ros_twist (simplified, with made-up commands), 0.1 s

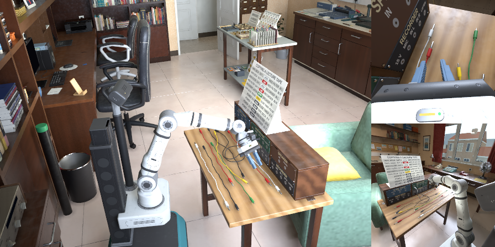R 658 -152 831, 35 -56 -75, -85 -53 -1, 32. Camera 257 -1567 1862, 3 88 -47, 100 -7 -7

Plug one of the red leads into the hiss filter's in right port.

twist: {linear: {x: 0.078, y: -0.056, z: -0.022}, angular: {x: -0.06, y: -0.02, z: -0.27}}
gripper: {position: 0.032}
